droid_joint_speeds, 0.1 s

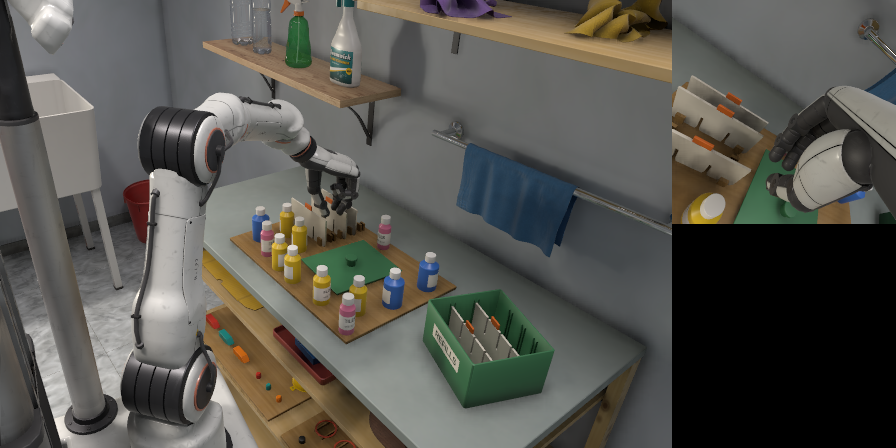R joints -47 12 98 -54 52 51, 560 403 139, 8 -1 -100, 99 8 8, 14, tips 21 49 177, 33 84 178, 9 84 178, -14 57 94, -31 56 84. Torso joints 343. Base. Camera -40 -658 787, 44 75 -50, 88 -48 4

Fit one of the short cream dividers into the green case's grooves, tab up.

[-0.31, 0.37, -0.50, -0.04, 0.24, 0.00, 0.90, 0.000, 0.000, 0.000, 0.000, 0.000, 0.000, 0.000, 0.000, 0.000, 0.000, 0.000, 0.000, 0.000, 0.000, 0.000, 0.000, 0.000, 0.000, 0.00]
